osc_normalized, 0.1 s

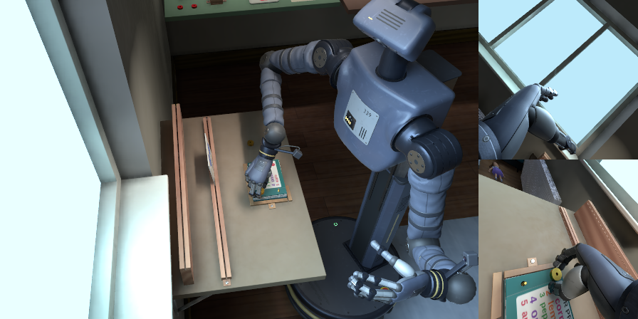R 367 -156 46, 0 -2 -100, 85 52 -1, 31, tips 15 24 124, 24 70 125, 6 70 125, -10 40 66, -21 39 59. L 392 380 444, 48 -87 13, -83 -50 -26, 96, tips 15 12 123, 21 -106 124, 4 -106 125, -13 -107 122, -28 -104 102. Camera 826 687 1313, -27 -60 -75, -90 43 -2

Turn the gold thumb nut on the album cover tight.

[0.000, 0.000, 0.000, 0.001, 0.000, 0.246, 0.34, 0.000, 0.000, 0.000, 0.000, 0.000, 0.000, 0.000, 0.000, 0.000, 0.000, 0.000, 0.000, 0.000, 0.000, 0.000, 0.000, 0.000, 0.000, 0.000, 0.000, 0.000, -1.00, 0.000, 0.000, 0.000, 0.000, 0.000, 0.000, 0.000, 0.000, 0.000, 0.000, 0.000, 0.000, 0.000, 0.000, 0.000]
